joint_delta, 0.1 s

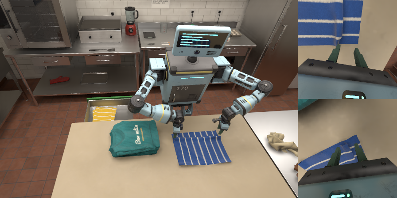R joints 98 36 -110 120 77 -73 9, 342 -134 883, -6 1 -100, -97 23 6, 43. L joints 105 50 -118 123 -101 68 -29, 346 224 885, -7 0 -100, -97 24 7, 43. Torso joints 489. Base. Camera 1169 -465 2004, -74 11 -67, 12 99 3

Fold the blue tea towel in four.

R499499499512489501605500 L504499492512490493421500 B500500500
